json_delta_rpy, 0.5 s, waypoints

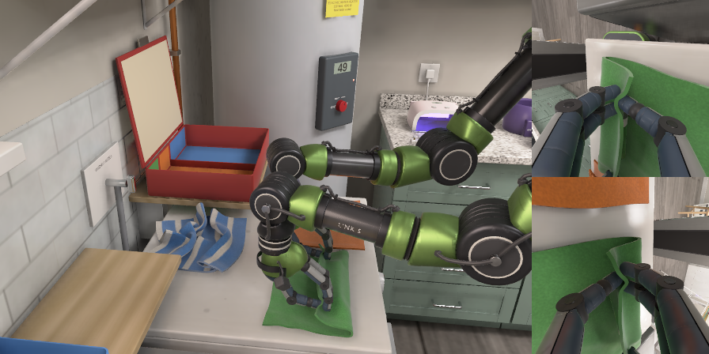R 540 -85 43, -64 0 -77, -77 0 64, 0, tips 0 -6 146, 12 8 148, -12 7 148. L 541 83 42, -64 0 -77, 77 -1 -64, 0, tips 0 5 145, 12 -8 148, -12 -7 147. Base. Camera 561 791 628, 11 -90 -42, -99 -13 1

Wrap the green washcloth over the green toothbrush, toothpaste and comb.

{"right": {"position": {"x": 0.1, "y": -0.4, "z": -0.8}, "rotation": {"roll": 0.0, "pitch": -0.1, "yaw": 0.0}, "thumb": {"thumb_x": 0.0, "thumb_y": 18.9, "thumb_z": -10.2}, "index": {"index_x": 0.0, "index_y": -16.9, "index_z": -7.7}, "middle": {"middle_x": 0.0, "middle_y": -15.7, "middle_z": -7.5}}, "left": {"position": {"x": 0.3, "y": 0.5, "z": -0.5}, "rotation": {"roll": 0.0, "pitch": -0.1, "yaw": 0.0}, "thumb": {"thumb_x": 0.0, "thumb_y": -15.4, "thumb_z": -7.7}, "index": {"index_x": 0.0, "index_y": 14.8, "index_z": -6.7}, "middle": {"middle_x": 0.0, "middle_y": 14.1, "middle_z": -6.9}}, "base": {"forward": -0.2, "left": -0.1, "turn_left": 0.1}}
